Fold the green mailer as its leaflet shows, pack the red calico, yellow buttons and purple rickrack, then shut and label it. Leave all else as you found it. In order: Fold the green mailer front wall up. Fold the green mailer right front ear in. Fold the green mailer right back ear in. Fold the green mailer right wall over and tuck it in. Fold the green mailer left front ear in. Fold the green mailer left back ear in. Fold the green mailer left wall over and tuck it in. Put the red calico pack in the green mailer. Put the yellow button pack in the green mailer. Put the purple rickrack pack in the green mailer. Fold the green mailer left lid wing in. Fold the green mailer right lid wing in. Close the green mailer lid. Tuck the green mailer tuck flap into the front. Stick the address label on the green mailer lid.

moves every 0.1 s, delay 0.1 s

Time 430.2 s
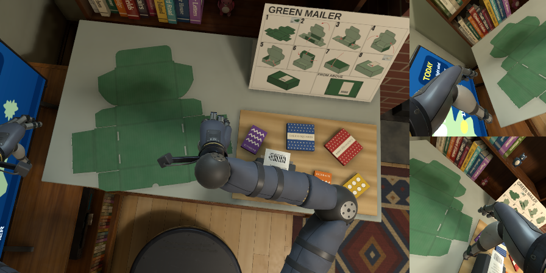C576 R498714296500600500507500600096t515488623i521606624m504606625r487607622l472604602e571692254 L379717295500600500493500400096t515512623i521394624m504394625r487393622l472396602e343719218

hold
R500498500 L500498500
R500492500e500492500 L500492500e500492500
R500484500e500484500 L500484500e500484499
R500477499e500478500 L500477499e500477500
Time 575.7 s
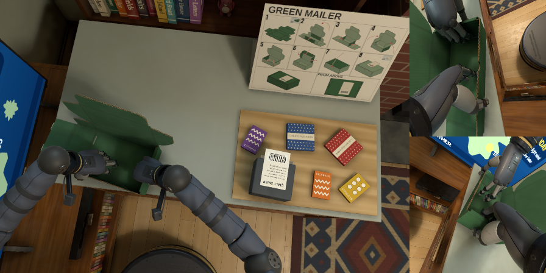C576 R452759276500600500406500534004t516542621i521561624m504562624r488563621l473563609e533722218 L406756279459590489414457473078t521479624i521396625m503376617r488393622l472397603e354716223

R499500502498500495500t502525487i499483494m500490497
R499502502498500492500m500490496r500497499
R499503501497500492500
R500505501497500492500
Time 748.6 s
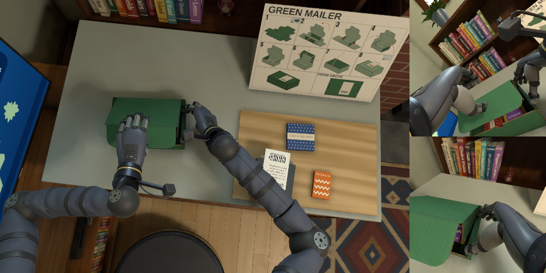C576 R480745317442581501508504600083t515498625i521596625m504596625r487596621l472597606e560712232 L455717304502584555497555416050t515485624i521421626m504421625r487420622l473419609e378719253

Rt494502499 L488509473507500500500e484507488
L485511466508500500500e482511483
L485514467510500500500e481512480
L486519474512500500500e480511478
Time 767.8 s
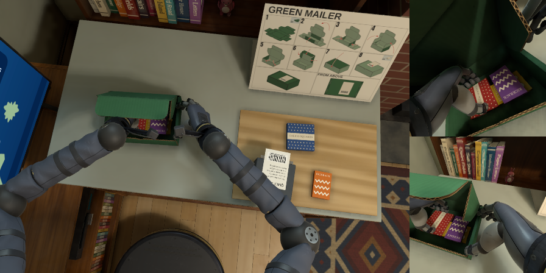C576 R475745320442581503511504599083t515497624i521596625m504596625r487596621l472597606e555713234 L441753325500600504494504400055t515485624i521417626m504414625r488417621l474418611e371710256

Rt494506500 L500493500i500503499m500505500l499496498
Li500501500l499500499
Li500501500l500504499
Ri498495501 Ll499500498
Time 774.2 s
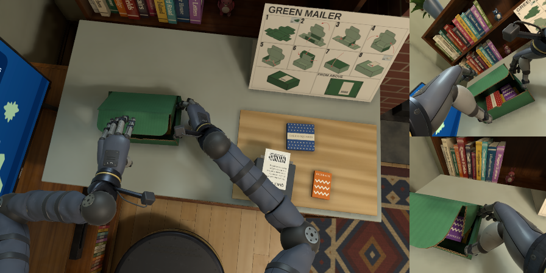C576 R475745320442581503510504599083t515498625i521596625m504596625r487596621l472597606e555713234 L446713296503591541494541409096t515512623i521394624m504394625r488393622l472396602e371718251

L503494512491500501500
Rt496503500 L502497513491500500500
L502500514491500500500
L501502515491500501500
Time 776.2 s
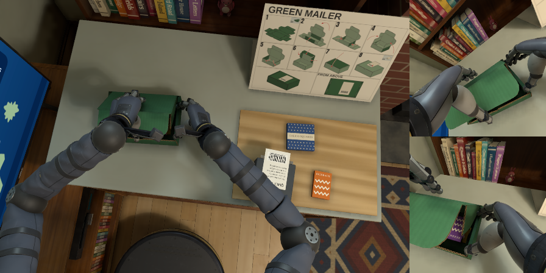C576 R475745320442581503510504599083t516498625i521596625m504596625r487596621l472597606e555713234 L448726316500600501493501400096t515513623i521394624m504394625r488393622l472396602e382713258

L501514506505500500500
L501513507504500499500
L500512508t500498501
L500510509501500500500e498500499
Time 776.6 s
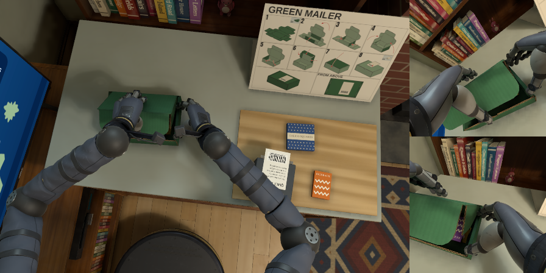C576 R475745320442581503510504599083t516498625i521596626m504596625r487596621l472597606e555713234 L448732319501600507493507400096t515514622i521394624m504394625r488393622l472396602e381717256

L500509509t501497501
Ri498498500 L500509510501500500500t501496501
L501509509
L501506506501500500500t500496501
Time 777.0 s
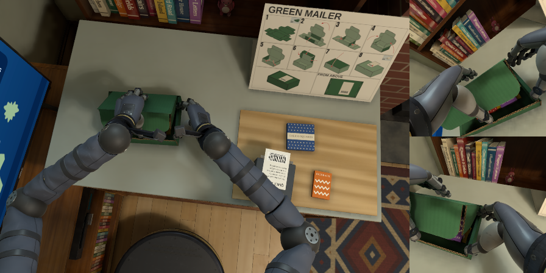C576 R475745320442581503510504599083t516498625i521596626m504596625r487596621l472597606e555713234 L448735322500600508493508401096t516513623i521394624m504394625r488393622l472396602e381717255

hold
hold
hold
Rt496501500 Lt500496500
Lt500496501
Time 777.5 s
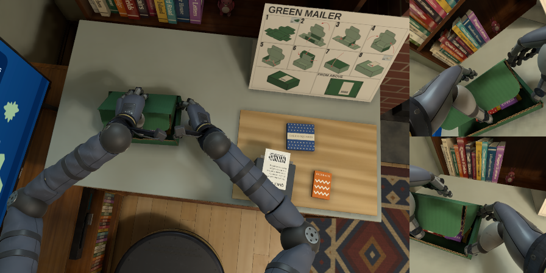C576 R475745320442581503510504599083t516498625i521596625m504596625r487596621l472597606e555713234 L449736323500600509493509401096t515512623i521394624m504394625r488393622l472396602e381717255

Lt500496501
hold
Lt500497500
hold
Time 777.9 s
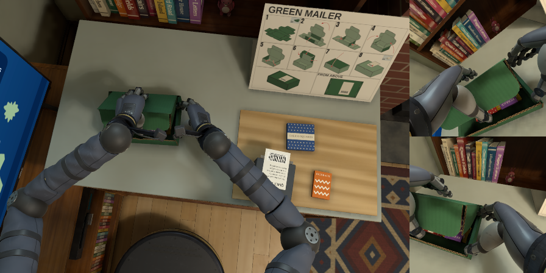C576 R475745320442581503510504599083t516498625i521596625m504596625r487596621l472597606e555713234 L449736323500600509493509401096t515510623i521394624m504394625r488393622l472396602e381717255

Ri497498500
Rt495501499
hold
hold
Rt496501500 Lt500499501
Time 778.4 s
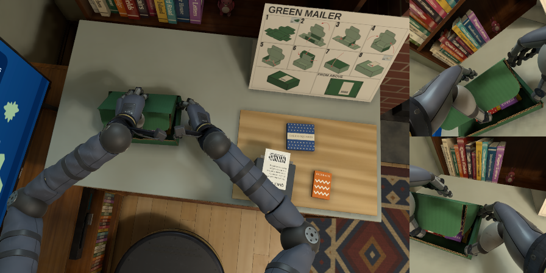C576 R475745320442581503510504599083t515498624i521596625m504596625r487596621l472597606e555713234 L449736323500600509493509401096t515509623i521394624m504394625r488393622l472396602e381717255

Rm500500501
Lt501498501
Ri498498500
hold
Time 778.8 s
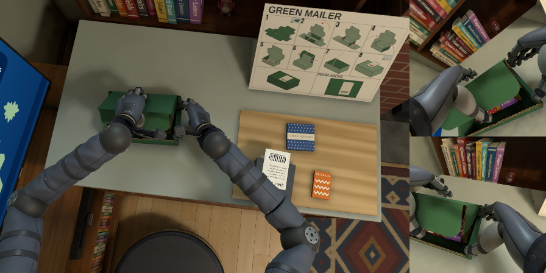C576 R475745320442581503510504599083t515498624i521596625m503596626r487596621l472597606e555713234 L449736323500600509493509401096t515510623i521394624m504394625r488393622l472396602e381717255

hold
L500501502
Rm501500500
hold
hold
Ri499497501m501499499
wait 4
Ri498498500
Rm499501500
hold
Lt500495502i500504501m500502500r500502500l500501501
L500501500t499493502i500514501m500511500r500510500l500507504
Rt496500500 L500500499502499500500t499494501i500515501m500513500r500511500l500508504
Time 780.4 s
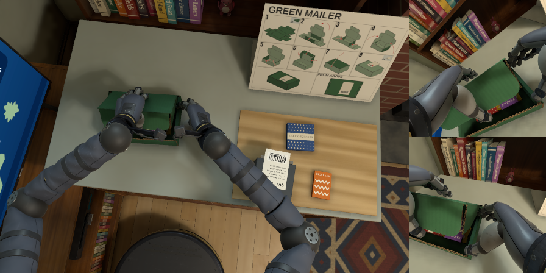C576 R475745320442581503510504599083t515498624i521596625m504596625r487596621l472597606e555713234 L449736323500600509493509401096t515509623i521396625m504395625r488395622l472396603e381717255

L500500499503499500500t500497501i500510500m500513500r500511500l500508504
L500501498502500500500t500488502i500504501m500501500r500505500
L500501497502500500500t501472502i500509502m500502500
Rt496501500 L500501497502500500500t502457500i499517503m500506501r500504500
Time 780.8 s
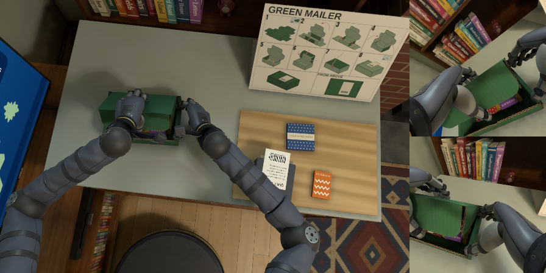C576 R475745320442581503510504599083t515497624i521595625m504596625r487596621l472597606e555713234 L449735322500599512494512401089t515508624i521404625m504404625r488405622l472405607e380718254

L500501498502500500500i499522502m500511501r500507500
Ri498499500 L500501497501500500500t501472496i499526500m500515500r500508501l500502501
L500502497502500500500l500503501
L500501496502500499500r501508501
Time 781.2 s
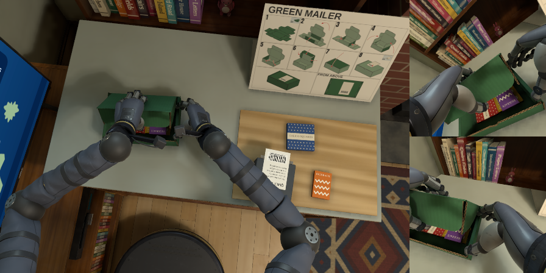C576 R475745320442581503510504599084t515497624i521595625m504596625r487596621l472597606e555713234 L448735321501598518494518402068t516486626i521404626m504403626r487405622l472406608e379719253

Ri498500500 L500501495503500499500t500476496
Rt497502500 L500501495505500500500
Rt497503500 L500502494505500500500
Ri497501500m500500501 L500501494505500500500
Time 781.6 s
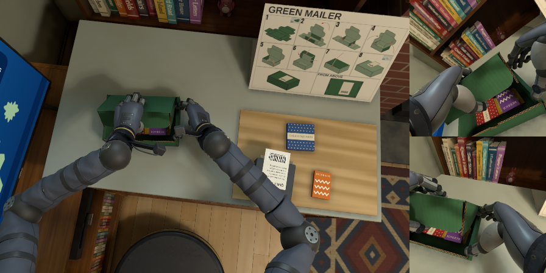C576 R475745320442581502510504599084t515496624i522594626m504596625r487596621l472597606e555713234 L448735320501597526494526404063t517483625i520406626m504405626r488407622l472408608e377721251

Rt497504501 L501501494505501499500
Ri496502500 L501500495506501499500t498474493i501530497m500518498r500506500l500506501
Rt498504501 L501501494506501500500i501530497r500506500l500508501
Rt498505501 L501501494505500500500t498475493i501530497m501518498r500506500
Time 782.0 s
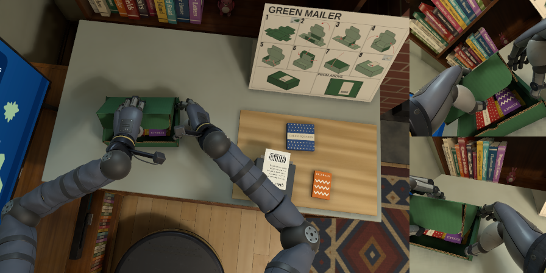C576 R475745320442581502509504599084t514496625i522594626m504596626r487596621l472597606e555713234 L448735318502594535495535407057t517480624i520408625m504408626r488409622l472412609e375723249

Ri496502499 L501501495504501500500t497476494r500507499
Rt498505500 L501502496504501500500i500529497m501517497r500508499
L501502496504501500500
Rt495506500 L501503496503502499500i501527497m501515497r500508500l500502500
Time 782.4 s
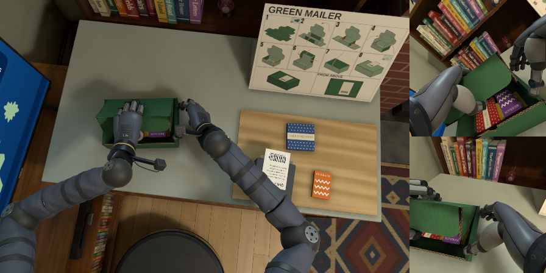C576 R475746320442581502510505599086t517496625i518597625m504596626r487596621l472597606e555713234 L448735317502591542495542410055t517480623i520410625m504411626r487412622l472416609e373725246

L501503497503502499500
Rt495507501i503499501 L501504497504501500500t496476494m501514498r501508500l500502500e495501497
Rt494507501 L501505497504501500500i500527497r501508499l500499500
Rt494508501i502499500 L501504497503502500500
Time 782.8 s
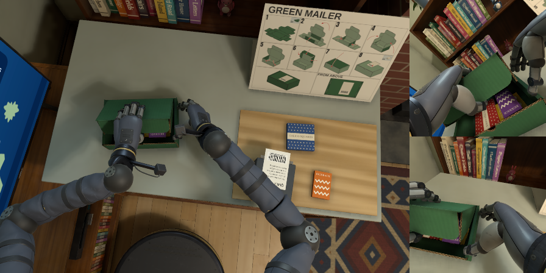C576 R475746320442581501510506599086t518496624i519597625m504596626r487596621l472597606e555713234 L448736316502588548496548413054t517481623i521412625m504412625r487414622l472417609e372726244

Ri502499500 L501504497503502500500t495476495i500526497r501508499
Ri502499500 L501505497504502500500t495477495i501525497l500502500
Rt493509500i503499500 L501505497503501500500
Rt492509500i503498500 L501504498503501500500t494478495i501524497m501512498
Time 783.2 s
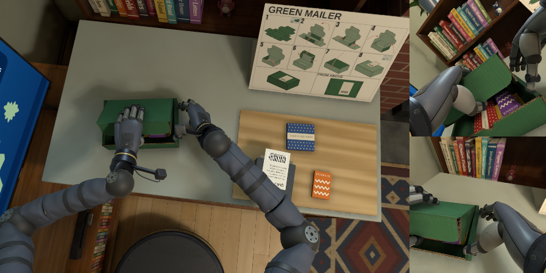C576 R475746319442581501510506599085t518496624i520597625m504596626r487596621l472597606e555713234 L448737316503584554495554416054t517481623i520412625m504412625r488414622l472417609e371728242

L501504498502502500500l500498500
Rt492509501 L501504497502502500500t494479496i501523498m501512498
Rt492510501 L501504497503502500500t494480496i501522498m501511498l500499500
Ri500499500 L501504497503502500500r500507500l500502500
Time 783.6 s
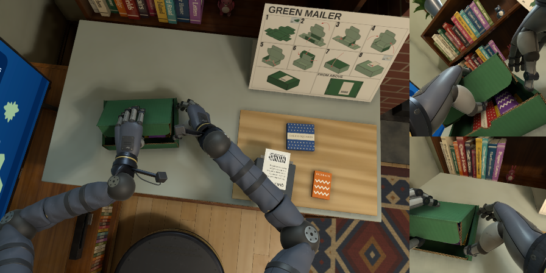C576 R475746319442581501510506599085t517496624i522595625m504596626r487596621l472597606e555713235 L448738315503581558496558419054t516482623i521412625m504413625r488414621l472416609e370729241

L500504497502502500500t493480496
Ri499500500 L500504497502502500500t493481496i500521498
Rt492510500 L500504497502502501500
Rt492511500i499501500 L500504497502502501500l500498500
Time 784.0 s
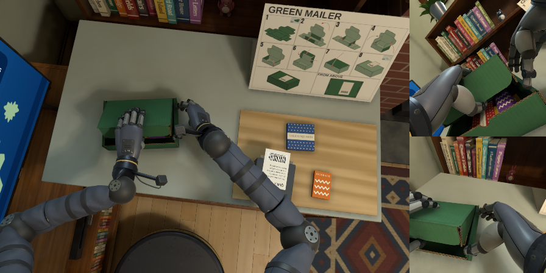C576 R475746319442581501510506599084t517496624i522595625m504596626r487596621l472597606e555713235 L448739315504578562496562422054t516482623i521413625m504413625r487415622l472418609e369731239

hold
L500503499500501500500t493482497m501510499l500499500
Ll500502500
L500502499t493483497i501520498
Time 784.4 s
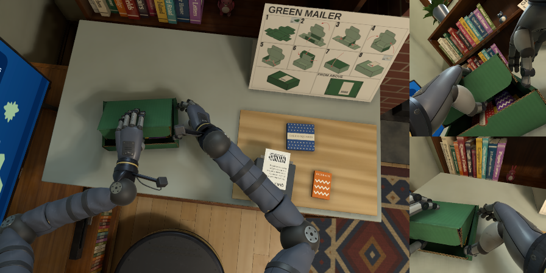C576 R475746319442581501510506599084t516497624i521596625m504596626r487596621l472597606e555713235 L448740314504577564497564423054t516482623i520413625m504413625r487415622l472416609e369731238

L500502499499502501500
R501502500501500499500t491511501 Lt493481496l500499500
R501495498500500500500e504494501 Li501520498
R500491495497502500500e504493502
R498490492495503499500t499501500 Lt497480497r501507499l500501500
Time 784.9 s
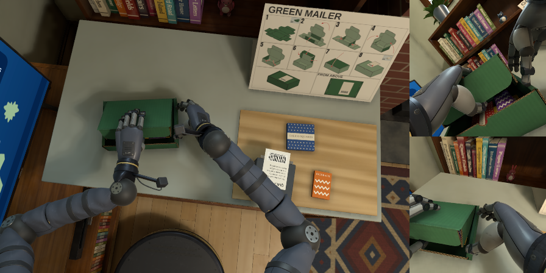C576 R475745319442581500510507599078t511503625i521596625m504596626r487596621l472597606e555712235 L448740314504576564497564424054t512483623i521414625m504413625r487415622l472417609e369732237

R495492490493504498500t505493500
R495493490492504498500t507491499 Lt500481497
R495495493492504499500 Lt501480497l500499500
R496497497494505500500
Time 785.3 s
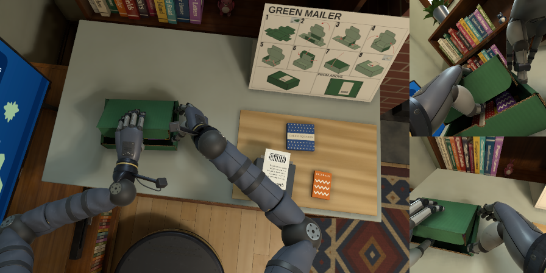C576 R474741315443582496515515598078t511503625i521596625m504596626r487596621l472597606e555710237 L448740314504576564496565424055t511483623i522414625m505414625r488415622l472417609e369732237

R496499500495505501500
R496499502495505501500 Lt501479497i499519498l500501500
R496500503495505501500
R496500503496505501500
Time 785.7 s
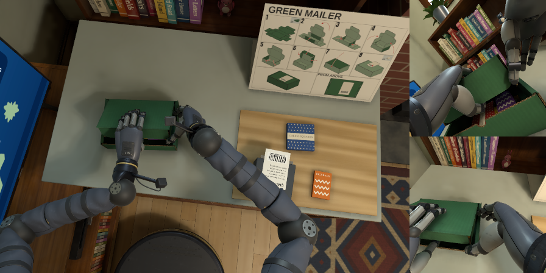C576 R472740314442581492523525594083t515498624i521596625m504596626r487596621l472597606e552709239 L448740314504576564496565424055t512483623i522414625m505414625r488415622l472416609e369731237

R497502504497503501500 Lt502479497
R498504506497502501500
R499505505497501501500
R499505503496500501500t501501501m500503500 L501502500t503480497
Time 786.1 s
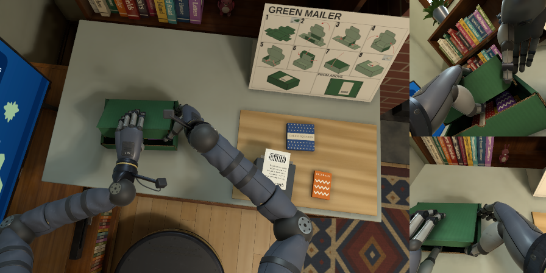C576 R471740316440580492527530591083t514496624i521596625m504594625r487596621l472597606e550709241 L448740314504576564495565424055t512483623i521414625m505414625r488415622l472417609e369731237

R499506502495500501500t502503501m500504500
R499507501495500501500m500505500
R499507500496500501500t503506502m500506501
Rm499507501
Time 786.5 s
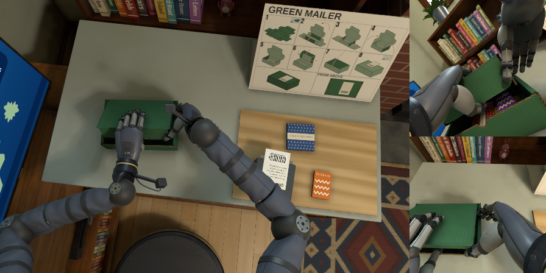C576 R471740317439579489528534590085t513494624i521596625m505592624r487596621l472597606e548708241 L448740314504576564495564424054t513483623i521414625m505414625r488415622l472417609e369731237

Rt504507501 Lt503481497m500509498
Rt504508501m498508501
Rt504508501 Lt503483498i499517499r500506500
Rt505508501m497508501 L500501501498498500500t501492500i500507500m500504500r500503500
Rm497509501 L499499501498496500500t499500500i500499500m500499500r500499500
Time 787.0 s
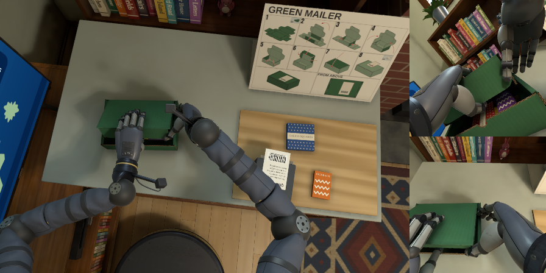C576 R471740316439579488528535589084t513495624i521596625m505593624r487596621l472597606e548708241 L448740314504577564495564424054t514483623i521414625m505414625r488415622l472417609e369731237

Rt504507501m498505501 L499498501497496500500t499502500i500499500m500498500r500498500l500498500
Ri499501500m501497500 L499498500496498500500t499502500i500498500m500497500r500497500l500496500
Rm501495500 L500498499495499500500t500503500i500497500m500497500r500496500l501497500
Rt502507502i498501500m501495500 L500498499495500500500t500513500i500491500m500491500r500491500l500492499
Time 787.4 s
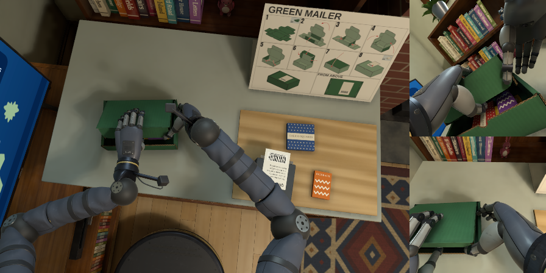C576 R471741316439578487527536589085t516497624i522595625m503601626r487596621l472597606e548708242 L447739314501579561498561421060t514486624i521411625m505411625r488413622l472415609e371732238

Ri498501500 L500498500495500500500t501517500i500490500m500491500r500491500l500492498
L499498500495500500500t501514500i500495500m500495500r500495500
Rt501505501i497501500 L500497499496500500500t501505500i500501500m499501500l500496498
L500497497497500500500i500504500r500501500
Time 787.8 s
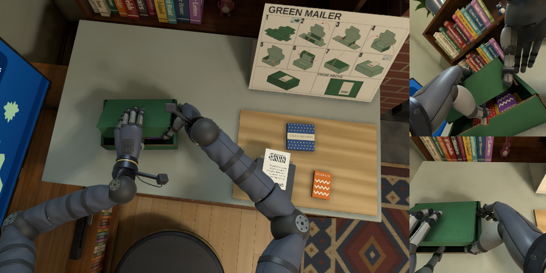C576 R471741316439578487527536589082t516499625i522595625m503597625r487596621l472597606e548708242 L447738313501583556499556417085t514501624i521401625m505402625r488403622l473408608e371731240

Rt501504500i497502500m501498500 L499496495496499500500l499495498e500495504
L499495492494500500500m500501500e501495505
Rt501503500 L500493491492500501500e502496506
L500492490491500501500
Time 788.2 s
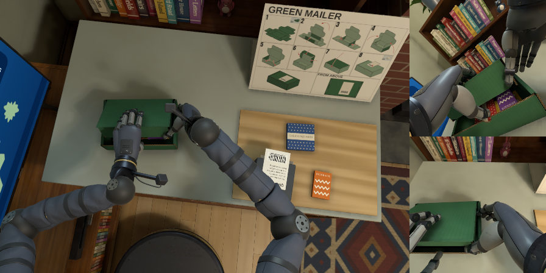C576 R471741316439578488527536589081t516499625i522595626m503597625r487596621l472597606e548708241 L447736310501586550499550414082t515502624i521405625m504405625r488404622l473406607e371729241

Rt500503500i497502499m502497500 L500489492490500500500
Rt500503500i497503499 L500489493490500500500
Rt500503500 L500492496493500500500
Rt500503500i496503499
